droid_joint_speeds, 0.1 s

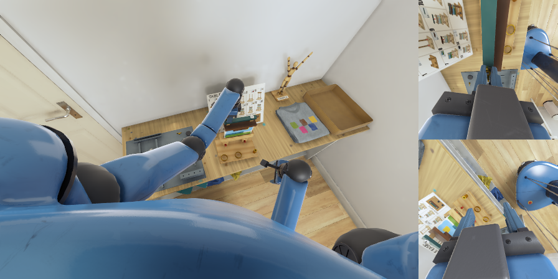R joints 6 -17 135 0 -103 85, 360 -244 1029, 25 -2 -97, -97 2 -25, 66. L joints -21 38 68 0 -106 -55, 610 14 1054, 0 0 -100, -97 -24 0, 12. Torso joints 826. Base. Camera 94 14 1734, 47 10 -88, 21 -98 0

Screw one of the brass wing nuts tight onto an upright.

[0.00, 0.00, 0.00, 0.00, 0.00, 0.00, 0.29, 0.00, 0.00, 0.01, -0.01, 0.01, -2.07, 0.99, 0.000, 0.000, 0.000, 0.00]
